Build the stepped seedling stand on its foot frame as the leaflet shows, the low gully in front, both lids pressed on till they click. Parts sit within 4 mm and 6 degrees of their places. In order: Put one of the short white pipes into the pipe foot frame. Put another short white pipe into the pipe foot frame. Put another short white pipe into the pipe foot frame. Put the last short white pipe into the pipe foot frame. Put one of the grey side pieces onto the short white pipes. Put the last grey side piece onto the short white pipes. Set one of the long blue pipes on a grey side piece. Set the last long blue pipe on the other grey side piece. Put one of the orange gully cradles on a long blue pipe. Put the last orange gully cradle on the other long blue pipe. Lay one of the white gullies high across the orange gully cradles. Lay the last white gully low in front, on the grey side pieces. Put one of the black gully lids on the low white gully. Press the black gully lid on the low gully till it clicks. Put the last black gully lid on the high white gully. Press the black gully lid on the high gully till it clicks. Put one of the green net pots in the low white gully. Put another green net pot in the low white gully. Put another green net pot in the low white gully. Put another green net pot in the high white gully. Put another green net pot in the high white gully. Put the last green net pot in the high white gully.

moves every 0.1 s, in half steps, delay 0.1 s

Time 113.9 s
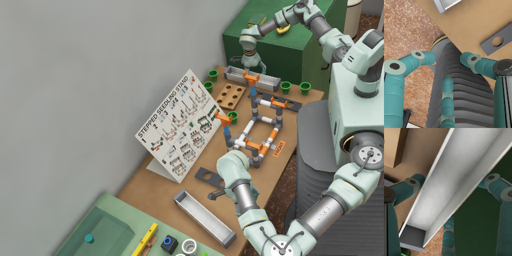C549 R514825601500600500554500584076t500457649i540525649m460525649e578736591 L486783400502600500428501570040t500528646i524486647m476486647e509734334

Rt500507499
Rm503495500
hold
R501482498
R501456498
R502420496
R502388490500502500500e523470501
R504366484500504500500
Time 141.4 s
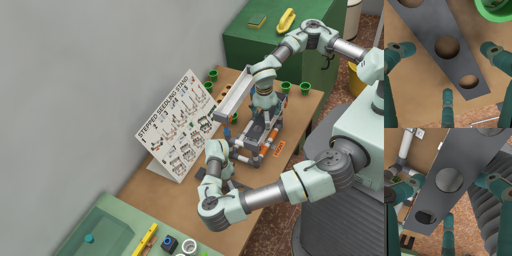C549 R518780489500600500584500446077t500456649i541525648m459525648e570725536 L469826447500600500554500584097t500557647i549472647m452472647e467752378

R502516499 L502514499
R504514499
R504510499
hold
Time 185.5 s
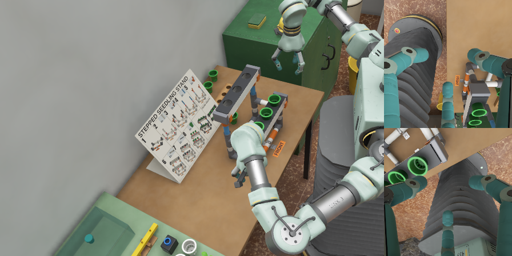C549 R546748522496599490600504498065t500459646i535520647m465520646e587714583 L500765410502600506400502501062t500539646i534481646m466480646e514728344

B502473586
B501473583
B501474580
B501476576
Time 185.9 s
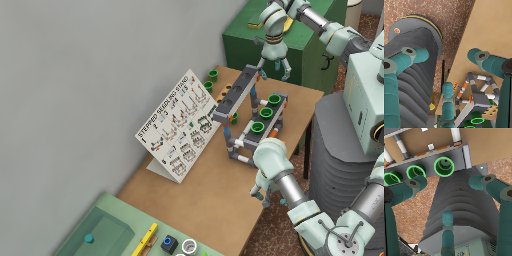C549 R530748514499599490597503522065t500459646i535520647m465520646e555714583 L513766395500600506403502477062t500539646i534481646m466480646e543728334

B501477571
B501479565
B500481558
B500484551
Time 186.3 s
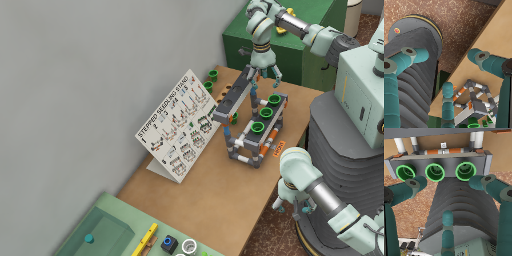C549 R520748506501599489591504541065t500459646i535520647m465520646e529714578 L527765385499600506409502458062t500539646i534481646m466480646e569728332

B500486543
B500489535
B500491526
B500494517
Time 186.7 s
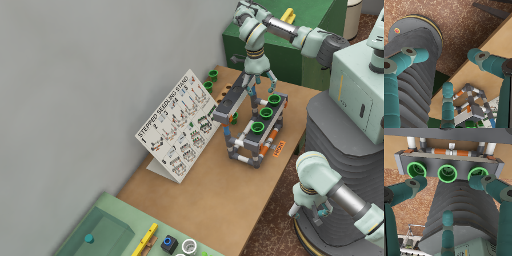C549 R514748499502599490585504552065t500459646i535520647m465520646e514714572 L536765381498600506415502448062t500539646i534481646m466480646e586728333

hold
hold
hold
hold
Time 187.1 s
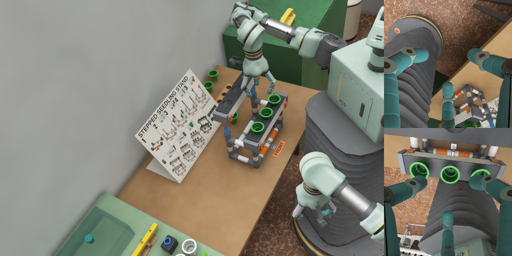C549 R513748498502599490584504554065t500459646i535520647m465520646e511714570 L537765380498600506416502446062t500539646i534481646m466480646e589728333

hold
hold
R494474499500498500500
R482450497500496500500
R454432491500488500500
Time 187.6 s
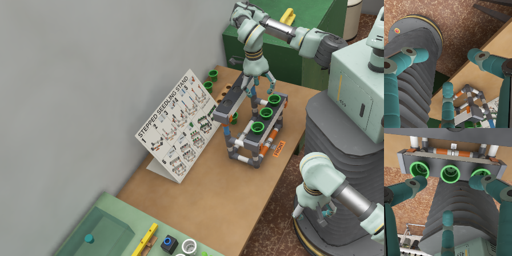C549 R513748498502599490584504554065t500459646i535520647m465520646e511713570 L537765380498600506416502446062t500539646i534481646m466480646e589728333

R426432486501482502500
R393448487501472502500
R374468492501464502500
R370492509501458502500
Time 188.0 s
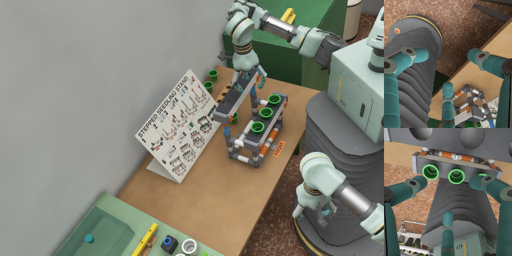C549 R503737496503599490579503561065t500459646i535520647m465520646e510706566 L537765380498600506416502446062t500539646i534481646m466480646e589728333

R378512528500452503500
R401530553500450503500
R426544574500450503500
R458556597500450503500
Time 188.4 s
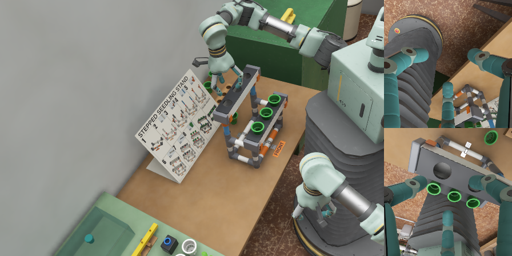C549 R483738499506599492561503579065t500459646i535520647m465520646e510704563 L537766380498600506416502446062t500539646i534481646m466480646e589728333

R483564612498452501500
R508570620500456500500
R524576620500460500500
R536580613500466500500
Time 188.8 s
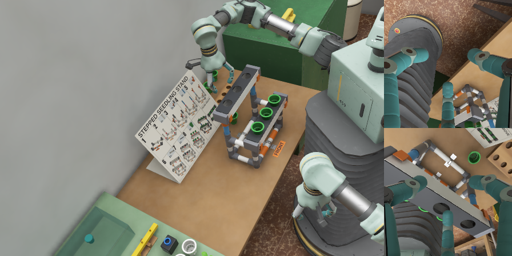C549 R477748516507599493538504592065t500459646i535520647m465520646e515709574 L537765380498600506416502446062t500539646i534481646m466480646e589728333

R539586600500472500500
R533590571500482500500
R520596543500488500500
R512610518
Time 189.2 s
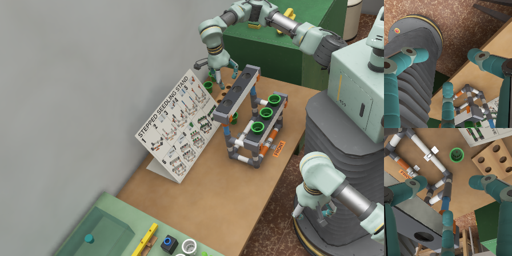C549 R482762533508599494522504598065t500459646i535520647m465520646e524719587 L537765380498600506416502446062t500539646i534481646m466480646e589728333

R505626506
R504640499
R503644500
R504640499
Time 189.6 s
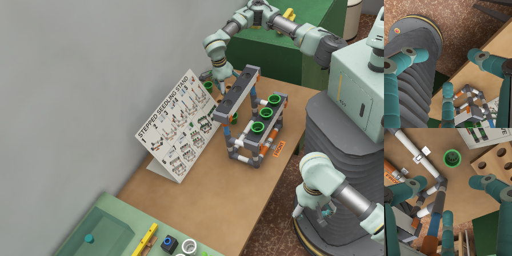C549 R483782535509599494519504598065t500459646i535520647m465520646e526727590 L537766380498600506416502446062t500539646i534481646m466480646e589728333

R503630500
R503610500
R502590499
R503556497
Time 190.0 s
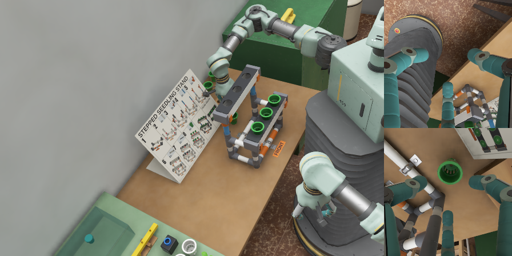C549 R483805535509599494519504598065t500459646i535520647m465520646e525734590 L537765380498600506416502446062t500539646i534481646m466480646e589728333

hold
R503506500
hold
hold
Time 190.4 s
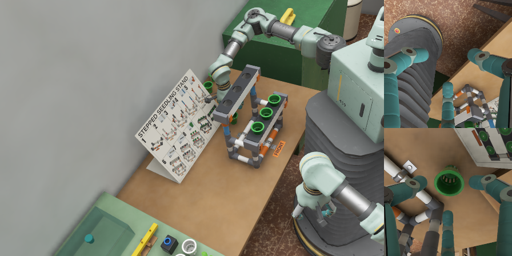C549 R483812535509599494519504598065t500459646i535520647m465520646e524736589 L537765380498600506416502446062t500539646i534481646m466480646e589728333

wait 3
R502496499
hold
hold
R502508496
R502522496e485500489
R502536496e486508486
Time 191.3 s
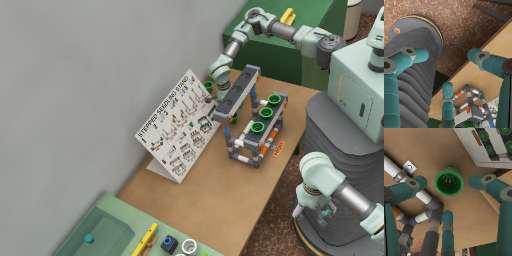C549 R483813535509599494519504598065t500459646i535520647m465520646e524736589 L537765380498600506416502446062t500539646i534481646m466480646e589728333

R502542499e488512489
R502540499e488516489
R502534499e490512490
R503520500
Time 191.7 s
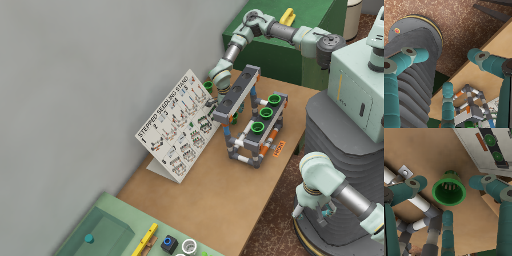C549 R483819535509599494519504598065t500459646i535520647m465520646e523738588 L537765380498600506416502446062t500539646i534481646m466480646e589728333

hold
R503500500
hold
hold
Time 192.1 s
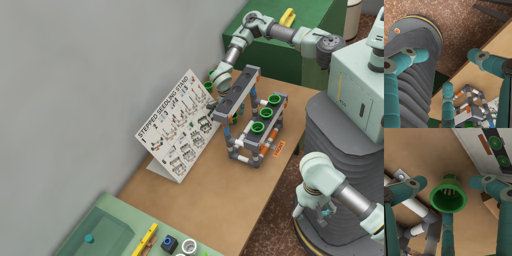C549 R483822535509599494519504598065t500459646i535520647m465520646e522738587 L537765380498600506416502446062t500539646i534481646m466480646e589728333

Rt500504500i496498500m504498500
hold
Rt500504500i496498500m504498500
Rt500504500i496498500m504498500
Rt500504500i496498500m504498500
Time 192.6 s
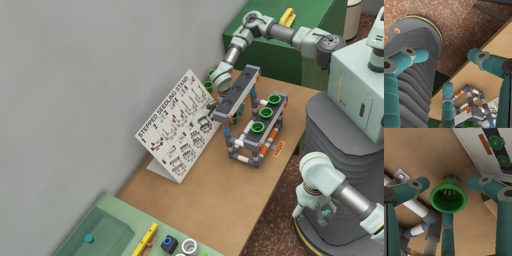C549 R483822535509599494519504598057t500463646i532518647m468518646e523738587 L537765380498600506416502446062t500539646i534481646m466480646e589728333

Rt500504500i496498500m504498500
Rt500504500i496498500m504498500
Rt500504500i496498500m504498500
Rt500504500i496497500m504498500
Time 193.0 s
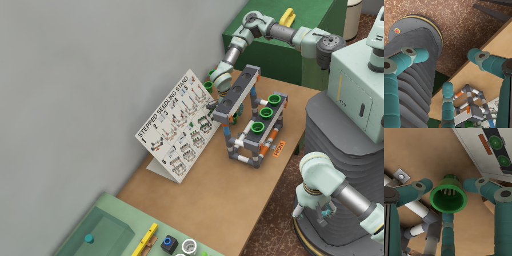C549 R483822535509599494519504598047t500468646i527516647m473516646e523738587 L537765380498600506416502446062t500539646i534481646m466480646e589728333

Rt500504500i496497500m504498500
Rt500504500i496497500m504497500
Rt500504500i498499500m501499500
Rt500501500i497499499m503498499
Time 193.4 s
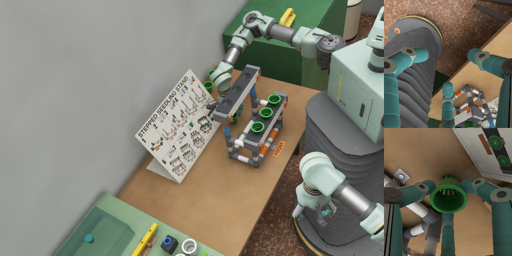C549 R483822535509599494519504598040t500472647i524514647m475514647e523738587 L537765380498600506416502446062t500539646i534481646m466480646e589728333

Rt500504498i493496497m507496497
Rt500508497i488493495m512493495
hold
R499482498
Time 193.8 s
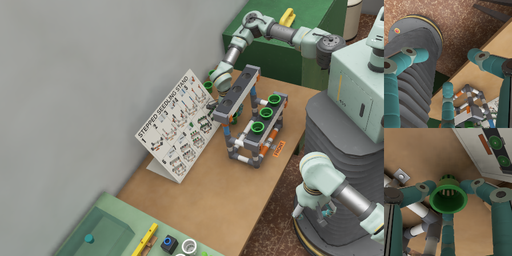C549 R483822535509599494519504598037t500473646i523513646m477514646e523738587 L537765380498600506416502446062t500539646i534481646m466480646e589728333

R496456498
R485424491
R470400486
R453384477500498500500
